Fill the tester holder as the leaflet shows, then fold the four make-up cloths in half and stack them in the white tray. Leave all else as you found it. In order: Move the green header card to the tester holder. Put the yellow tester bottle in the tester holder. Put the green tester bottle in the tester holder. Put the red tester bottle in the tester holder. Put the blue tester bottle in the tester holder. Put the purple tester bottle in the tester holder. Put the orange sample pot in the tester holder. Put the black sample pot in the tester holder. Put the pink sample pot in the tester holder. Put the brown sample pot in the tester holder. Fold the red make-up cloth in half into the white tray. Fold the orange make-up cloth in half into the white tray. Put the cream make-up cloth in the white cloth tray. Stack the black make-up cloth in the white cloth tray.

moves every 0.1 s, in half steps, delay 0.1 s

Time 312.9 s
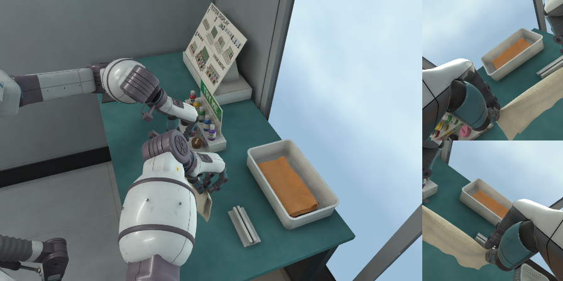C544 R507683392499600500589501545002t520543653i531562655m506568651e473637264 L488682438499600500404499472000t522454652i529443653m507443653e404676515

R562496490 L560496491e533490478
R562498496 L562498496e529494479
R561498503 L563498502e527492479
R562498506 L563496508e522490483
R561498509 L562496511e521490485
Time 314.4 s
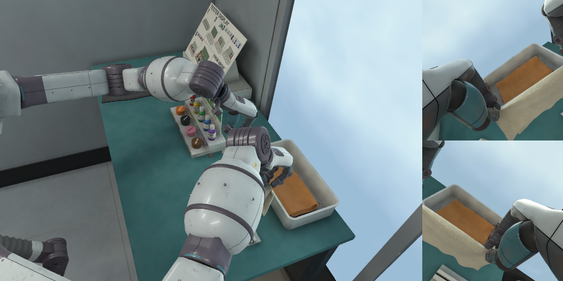C544 R553681399499600500589501545002t520543653i531562655m506568651e483637283 L535680445499600500404499472000t522454652i529443653m507443653e423667501

R558500520499500498500 L559500522e521486479
R560502518 L558502520e519488480
R558504518 L559502522
R558508518 L558508520
R553510518e513502542 L554508521
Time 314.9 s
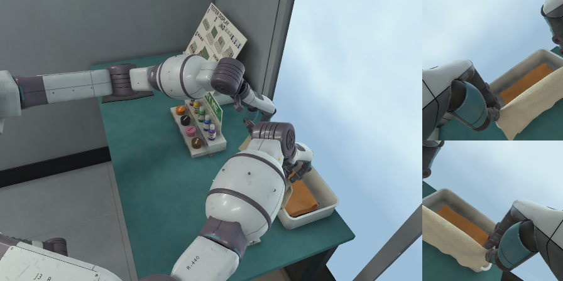C544 R568682405499600500589501545002t520543653i531562655m506568651e487637295 L550681451499600500404499472000t522454652i529443653m507443653e429663494

R546510515e508502535 L549510517
R537508512e506502527 L536508516
R526506509e504504520 L526506509
R513504502e503502512 L512504507
R504500501e501498502
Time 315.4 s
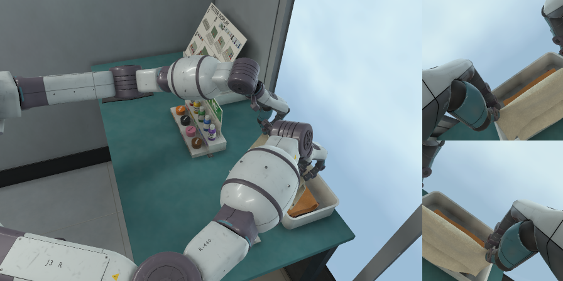C544 R578684408499600500589501545002t520543653i531562655m506568651e489638302 L560683454499600500404500472000t522454652i529443653m507443653e433661489

hold
hold
L501500502
hold
hold
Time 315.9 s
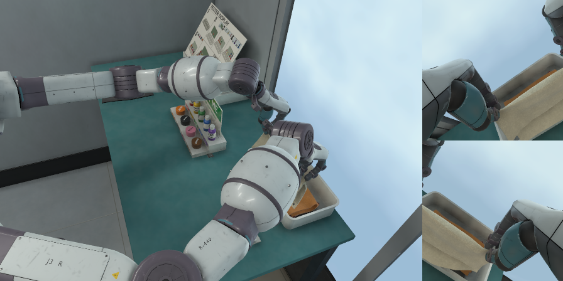C544 R579684408500600500589500545002t520543653i531562655m506568651e489638302 L560683454500600500404500471000t522454652i529443653m507443653e433661490

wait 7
R502496501 L502498501
R505494503 L507494502
R510490505 L512492505
R512490507 L514490506
R517490508 L517490508
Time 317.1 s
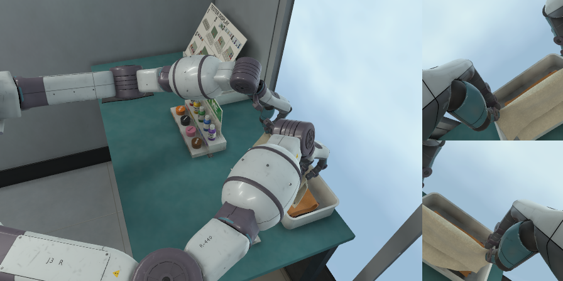C544 R580682409500600500589500545002t520543653i531562655m506568651e489637304 L562682455500600500404500471000t522454652i529443653m507443653e434660488

R519492507 L519494509
R519498507 L521500508
R519502507 L519504509
R516506506 L514502506
R510504505 L509502503499500498500
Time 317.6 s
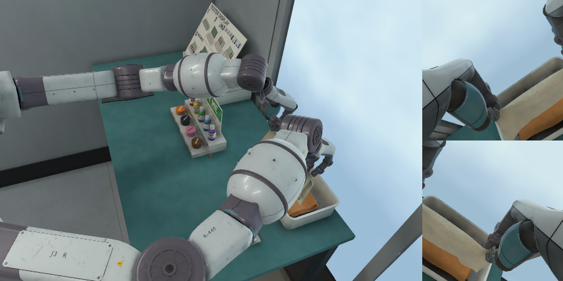C544 R585682411499600500589501545002t520543653i531562655m506568651e490637309 L567681457500600500404500471000t522454652i529443653m507443653e436658485

L505500503
R500500500
hold
hold
hold
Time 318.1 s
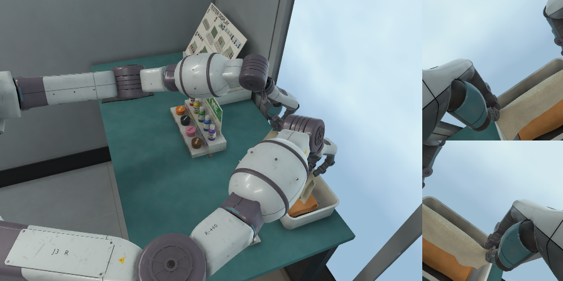C544 R585682411500600500589500545002t520543653i531562655m506568651e490637310 L568681457501600500404501471000t522454652i529443653m507443653e436658485

hold
L500500500
hold
hold
hold
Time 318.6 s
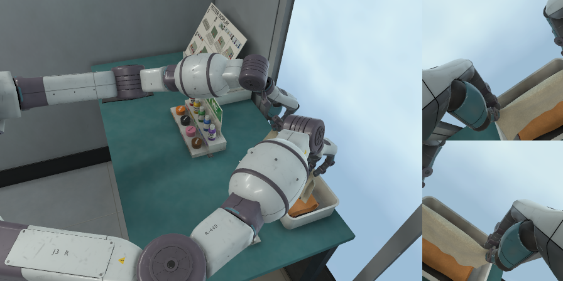C544 R585682411500600500589500545002t520543653i531562655m506568651e490637310 L568681457501600500404501471000t522454652i529443653m507443653e436658485

hold
hold
hold
hold
hold
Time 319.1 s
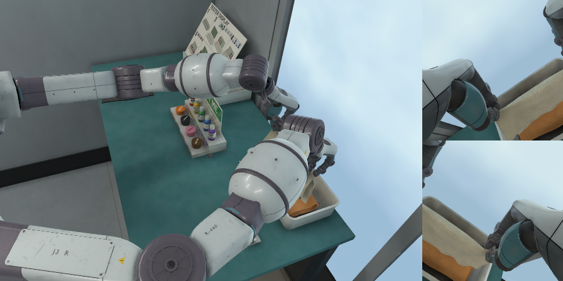C544 R585682411500600500589500545002t520543653i531562655m506568651e490637310 L568681457501600500404501471000t522454652i529443653m507443653e436658485

hold
hold
hold
hold
hold
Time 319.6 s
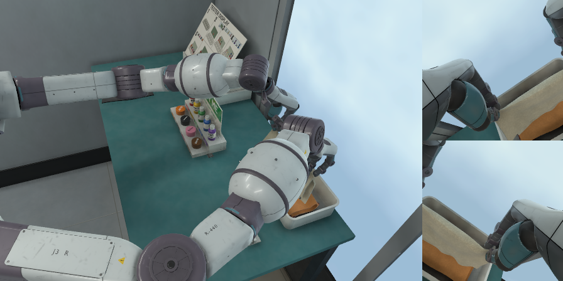C544 R585682411500600500589500545002t520543653i531562655m506568651e490637310 L568681457501600500404501471000t522454652i529443653m507443653e436658485

hold
hold
hold
hold
hold
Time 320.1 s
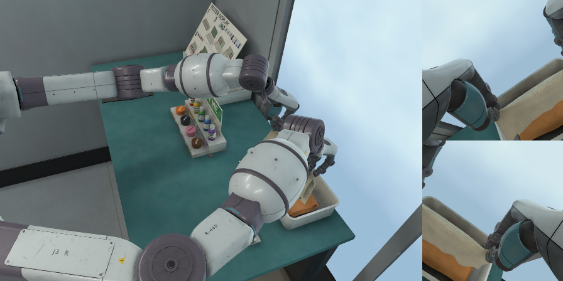C544 R585682411500600500589500545002t520543653i531562655m506568651e490637310 L568681457501600500404501471000t522454652i529443653m507443653e436658485

hold
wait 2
R499504498 L498504499
R497508497 L498508499
R493514496 L495514497
R491516497 L493518496501500502500
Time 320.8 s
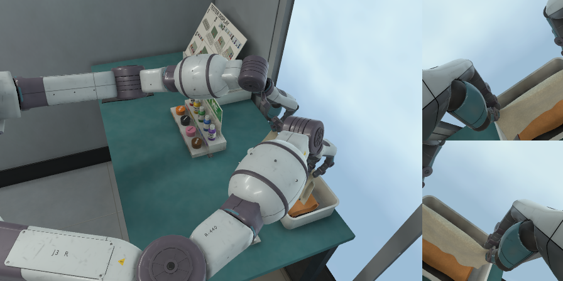C544 R585683411500600500589500545002t520543653i531562655m506568651e490638309 L567682457501600500404501471000t522454652i529443653m507443653e436659485

R488520495 L491522497
R488522495 L491522497
R488526493499498498500 L490522495e492510509
R488526493 L490524495
R486524494 L491524497
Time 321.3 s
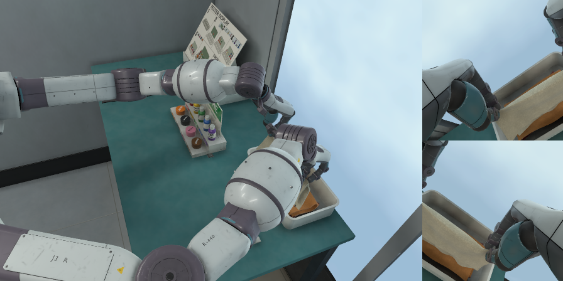C544 R582689409501600500589499545002t520543653i531562655m506568651e489641305 L565688456500600500404500471000t522454652i529443653m507443653e434662487

R488524495 L491526497
R491524497e496506487 L496524499
R495526497e498506492 L500526500
R499526498e499508498 L502526501
R504528501e499514502 L507526502
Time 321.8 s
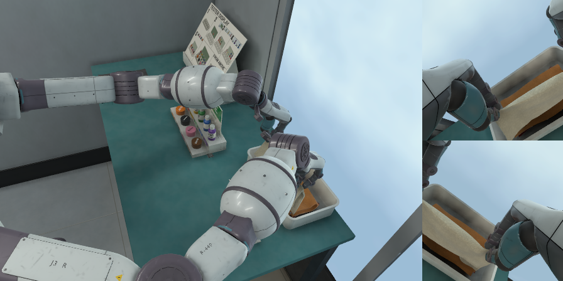C544 R580696408501600500589499545002t520543653i531562655m506568651e489643303 L564695455500600500404500471000t522454652i529443653m507443653e433666487

R509528503e500512508 L509526503
R512526505e501510512 L512524505
R514522506 L512522505
R517518508 L514520506
R519518507 L514520506
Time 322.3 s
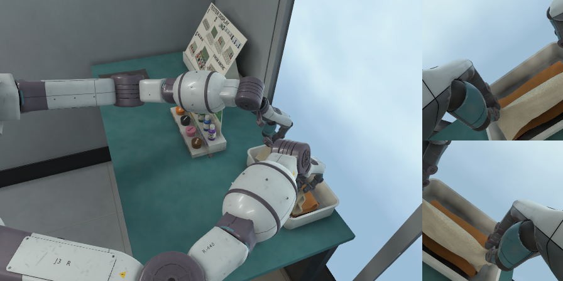C544 R583702410500600500589500545002t520543653i531562655m506568651e489646306 L567701457500600500404500471000t522454652i529443653m507443653e434668485

R519518507 L514520506
R521518506 L516520506500500500500
R519518509 L514520506
R519520509 L514520506
R519518507 L514522506
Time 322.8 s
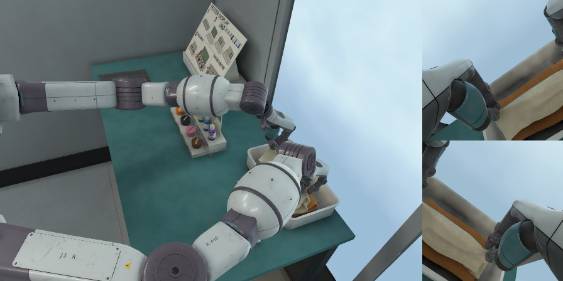C544 R588707412500600500589500545002t520543653i531562655m506568651e490649312 L570706458499600500404499471000t522454652i529443653m507443653e435668482

R519518507 L514522504
R519520507 L512522507
R518522505 L512522507
R517520508 L512522507
R515520508 L514522504
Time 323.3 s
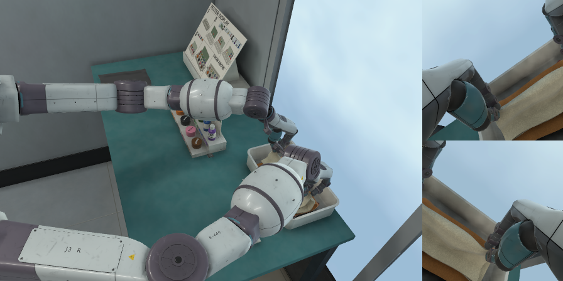C544 R593712414500600500589500546002t520543653i531562655m506568651e490651318 L574712460499600500404499471000t522454652i529443653m507443653e437669478

R516520506 L514522504
R516522506 L512524505
R514522506e500504521 L510524505
R514522506 L510524505
R514522506 L509524503
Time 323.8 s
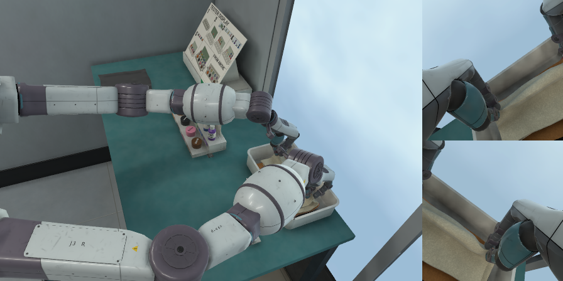C544 R597717415500600500589500545002t520543653i531562655m506568651e490653324 L577718461499600500404499471000t522454652i529443653m507443653e439670474

R514522506 L511522503
R513520502 L509520503
R509514503 L507514502
R505510503 L504510501
R502504501 L502504501
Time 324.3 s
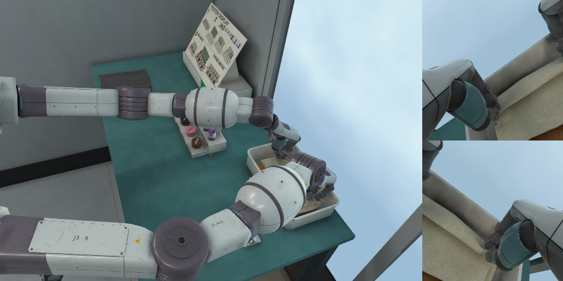C544 R599722417500600500589500545002t520543653i531562655m506568651e490656329 L579722461500600500404500471000t522454652i529443653m507443653e440670471

R502502499
hold
hold
R502500501 L502500501
R504498501 L505500503
R505498503 L507498502
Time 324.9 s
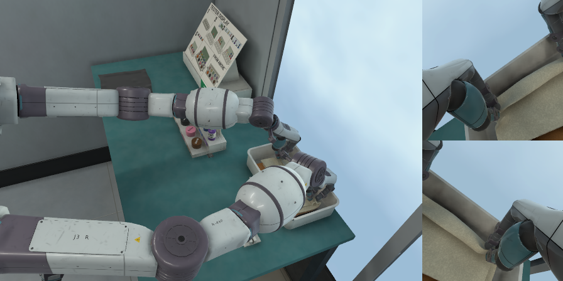C544 R600722417501600500589500545002t520543653i531562655m506568651e490656330 L580722462500600500404500471000t522454652i529443653m507443653e440670470

R507498502 L509498503
R510496505 L512496505
R510496505 L512496507
R509496503 L512496505
R509498502500502500500 L509496503
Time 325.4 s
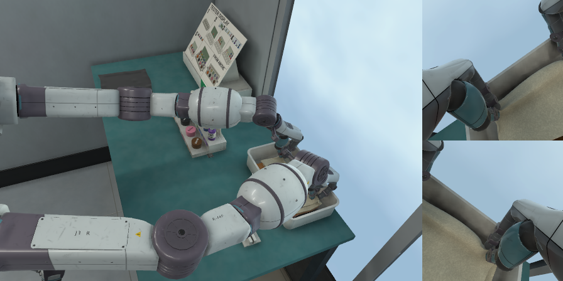C544 R602721418500600500589500545002t520543653i531562655m506568651e490656334 L582722463500600500404500471000t522454652i529443653m507443653e443667466

R507498502 L507496502
R505498503 L505498503
L504500501
hold
hold
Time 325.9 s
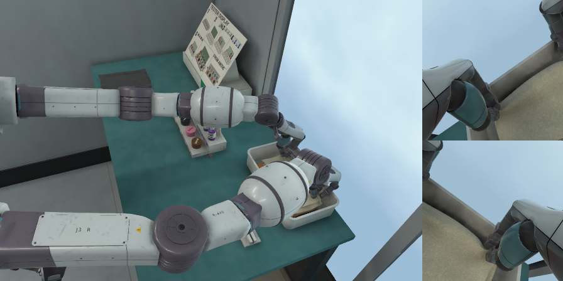C544 R603720418500600500589500545001t520543653i531562655m506568651e490655336 L584721463500600500404500471000t522454652i529443653m507443653e444665464

hold
R496498499 L496498501t503476491m500506496
R493494498t503522492i498488494m500502501 L493494498t502483494i500507496m500499498
R491492497t502506498i499504499m500507503 L491490497t501497499i500491501m499487500
R491492497t501494500i500514499m500510503 L491490497t500508501i500481501m500483501
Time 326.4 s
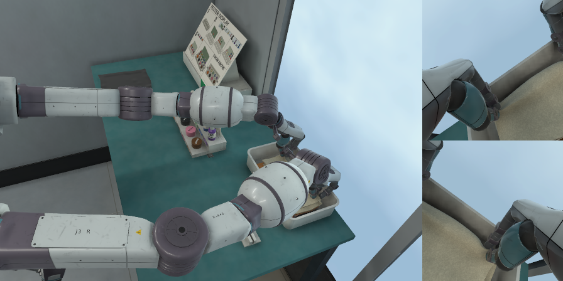C544 R602720418501600500589499545002t520545652i529566655m506571652e490655334 L583720463500600500404500471000t521453651i530440654m506439652e443666466

Rt502491501i501515499m500509503 Lt500511502i500484502m500483502e494498514
R498498499t502488502i501514500 L498500501i500486501m500488502
Rt500495501i500506501 Li500494500
Rt500499500
Ri500498500
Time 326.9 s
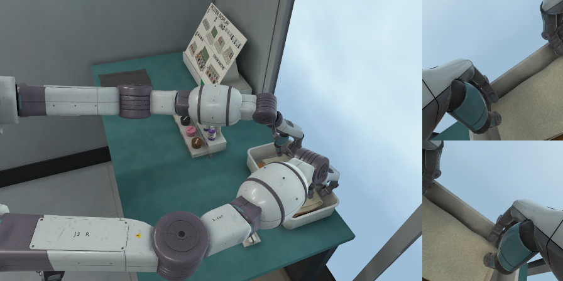C544 R601719417500600500589500545023t521537653i530580655m506579655e490655332 L582719463500600500404500471022t522464653i530421654m506420655e442666468

hold
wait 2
R502494499 L499494498
R500486500 L499486498
R500476500 L500476500
R498470499 L498470501
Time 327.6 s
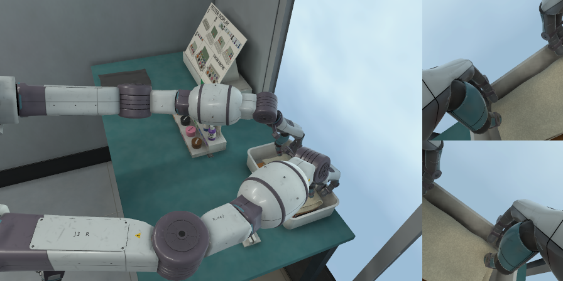C544 R601717417500600500589500545022t521537653i530579655m506579655e490654332 L582717463500600500404500471022t522464653i530421654m506420655e442665469

R498464499 L498464501
R496462499e503476491 L496462499
R494460500e502474487 L493462498
R491462497e503478482 L489464497
R486464494e503482476 L484466494
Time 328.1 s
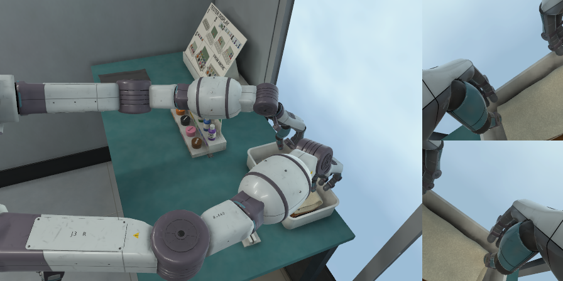C544 R600707417501600500589499545022t521537653i530579655m506579655e491649328 L580707462500600500404500471022t522464653i530421654m506420655e442663472

R483464492 L483464492
R479466492 L479466492
R478470490 L477468492
R476470490 L476472490
R476470490 L477472492
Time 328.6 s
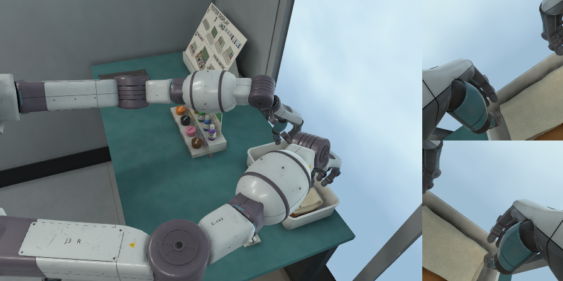C544 R595699414501600500589499545022t521537653i530579655m506579655e491645320 L575699460500600500404500471022t522464653i530421654m506420655e439663478

R479472492 L479474492
R481476493501500502500 L481474491
R484482494 L484480494e494492514
R488486495 L490486495e495492512
L495494497
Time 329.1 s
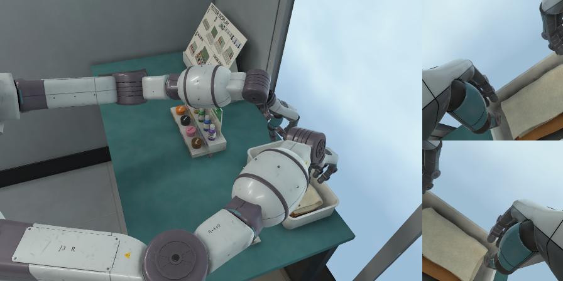C544 R590693413501600500589499545022t521537653i530579655m506579655e490642314 L570693458500600500404500471022t522464653i530421654m506420655e437662483

hold
hold
hold
R484500496t500498500i500502500m500502500 L486500496t500501500i500498500m500499500
R468500491t500494500i500505500m500506500e497492468 L470498490t500505500i500495500m500495500
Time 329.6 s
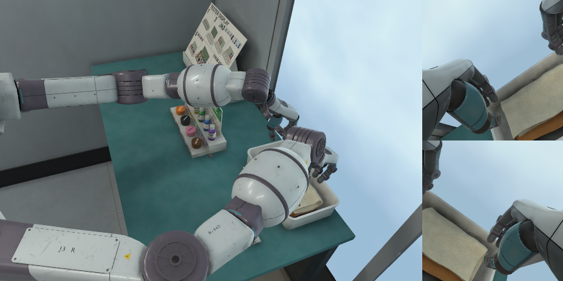C544 R589693412500600500589500545023t521536653i530580655m506580655e490642313 L570693458500600500404500471023t522464653i530421654m506420655e436662483

R449500482t500491500i500509500m500509500 L449500484t500508500i500492500m500492500
R435498478t500491500i500509500m500508500 L435500478t500509500i500491500m500491500
R421500473 L424502475500498500500
R415500473e482498426 L417502473e459526545
R410502470t500499500e480496427 L412500472e459522545
